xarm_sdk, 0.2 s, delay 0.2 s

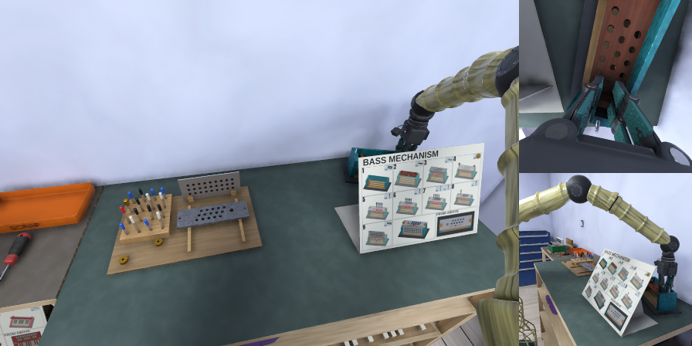R 868 -647 95, -2 -1 -100, 97 -23 -1, 19. Base. Head -5 41. Camera 135 -8 694, 75 -7 -65, -9 -100 0
arm.set_servo_cartesian([868.2, -646.7, 94.9, -179.3, 1.0, 76.5])
arm.set_gripper_position(144)
base.move(0.0, 0.0, 0.0)
head.move(-5.2, 40.8)

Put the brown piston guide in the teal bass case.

arm.set_servo_cartesian([868.4, -647.3, 88.6, -179.4, 0.8, 76.5])
arm.set_gripper_position(69)
base.move(0.1, 0.0, 0.0)
